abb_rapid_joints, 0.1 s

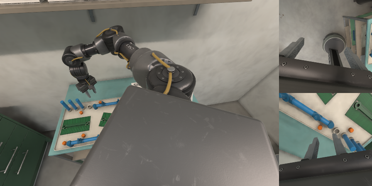R joints 83 46 -101 80 -74 -2 -41, 549 -409 161, -1 0 -100, 25 97 0, 38. L joints 125 38 -126 101 -73 24 148, 529 331 390, 0 0 -100, 0 -100 0, 110. Torso joints 927. Base. Head -70 51. Camera 77 -72 757, 22 -59 -78, -94 -34 0
T_ROB_R: MoveAbsJ [83.1,46.4,-100.5,80.2,-74.1,-1.7,-41.3], vmax, fine, tool0;
T_ROB_R: g_MoveTo 37.7;
T_ROB_L: MoveAbsJ [125.4,37.9,-125.8,101.0,-72.7,24.4,148.1], vmax, fine, tool0;
T_ROB_L: g_MoveTo 110.0;
Set_torso [927.0];
Set_base [0.0,0.0,0.0];
Set_head [-70.0,50.9];

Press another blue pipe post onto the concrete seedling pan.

T_ROB_R: MoveAbsJ [85.4,37.3,-104.8,68.7,-72.3,3.0,-43.1], vmax, fine, tool0;
T_ROB_L: MoveAbsJ [125.7,37.9,-125.7,100.9,-72.9,24.7,148.0], vmax, fine, tool0;
Set_torso [924.6];
Set_head [-69.9,50.9];
